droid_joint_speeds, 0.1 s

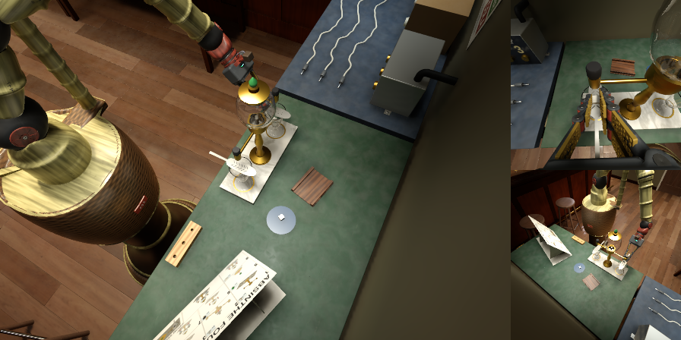R joints -66 22 49 80 -78 44 -42, 451 486 1034, 71 -8 -70, -10 -100 1, 15. Torso joints 401. Base. Camera 727 -133 1862, -23 39 -89, 92 40 -6

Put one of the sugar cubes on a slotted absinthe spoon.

[0.05, 0.06, 0.01, -0.05, -0.06, -0.02, 0.02, 1.00, 0.000, 0.000, 0.000, 0.00]
